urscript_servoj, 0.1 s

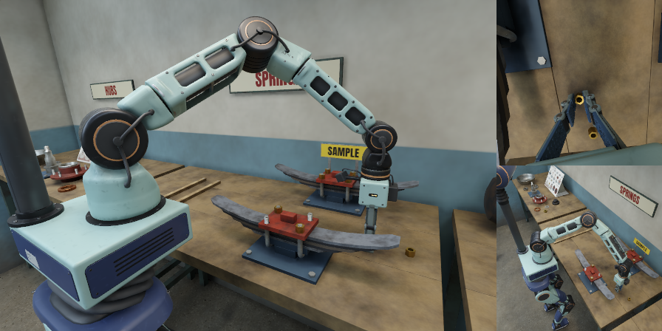R joints 23 59 -34 86 40 48 11, 430 -397 22, 0 0 -100, 99 13 0, 18. Torso joints 380. Base. Camera -233 -484 431, 79 54 -29, 55 -83 -6
servoj([0.3946, 1.0269, -0.5960, 1.4979, 0.7032, 0.8421, 0.1916])
rq_move(221)
set_torso([0.380])
set_base([0.000, 0.000, 0.0000])

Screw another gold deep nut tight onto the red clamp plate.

servoj([0.3893, 1.0082, -0.6041, 1.5029, 0.6933, 0.8555, 0.1968])
rq_move(254)
